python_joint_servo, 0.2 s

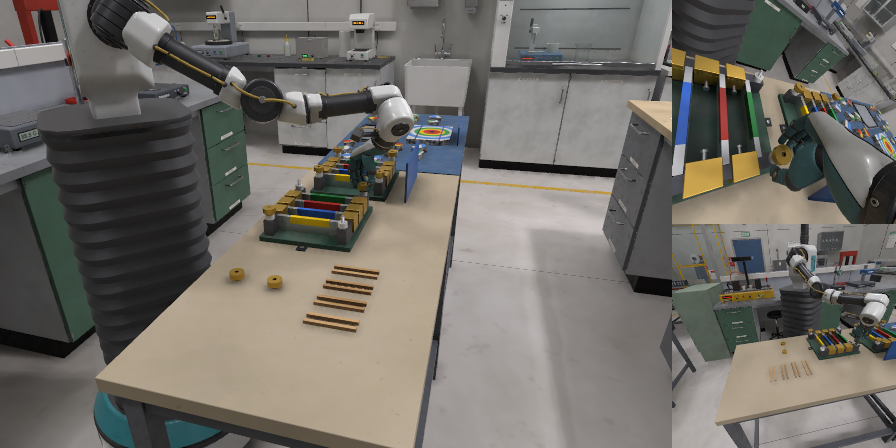R joints 49 24 43 51 -107 -106, 512 -360 934, 0 0 -100, -10 99 0, 35, tips 15 22 124, 21 72 126, 4 71 125, -12 72 121, -27 74 109. Torso joints 459. Base. Camera -121 -1361 1381, 43 79 -43, 87 -49 -1
arm.servo_j([0.857, 0.411, 0.742, 0.883, -1.862, -1.857])
arm.gripper.move(0.035)
arm.move_thumb(0.015, 0.022, 0.124)
arm.move_index(0.021, 0.072, 0.126)
arm.move_middle(0.004, 0.071, 0.125)
arm.move_ring(-0.012, 0.072, 0.121)
arm.move_little(-0.027, 0.074, 0.109)
torso.move(0.459)
base.move(0.000, 0.000, 0.000)

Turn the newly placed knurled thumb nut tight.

arm.servo_j([0.852, 0.410, 0.751, 0.880, -1.861, -1.853])
arm.move_middle(0.005, 0.071, 0.125)
arm.move_ring(-0.012, 0.071, 0.121)
arm.move_little(-0.027, 0.073, 0.109)
